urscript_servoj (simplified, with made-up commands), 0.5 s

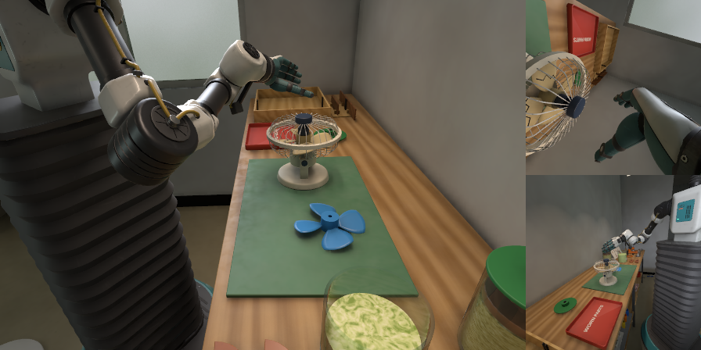R joints -24 47 132 -4 -39 -25, 432 -357 286, 71 -56 -42, 62 78 -1, 96, tips 15 -12 123, 21 106 124, 4 106 125, -13 107 122, -28 104 102. Torso joints 433. Base. Camera -258 -802 490, 66 57 -49, 63 -77 -5
servoj([-0.4241, 0.8207, 2.3111, -0.0669, -0.6743, -0.4413])
rq_move(0)
set_thumb([0.015, -0.012, 0.123])
set_index([0.021, 0.106, 0.124])
set_middle([0.004, 0.106, 0.125])
set_ring([-0.013, 0.107, 0.122])
set_little([-0.028, 0.104, 0.102])
set_torso([0.433])
set_base([0.000, 0.000, 0.0000])

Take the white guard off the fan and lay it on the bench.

servoj([-0.4250, 0.7905, 2.3124, -0.0071, -0.7206, -0.4432])
set_base([0.000, 0.000, 0.0003])
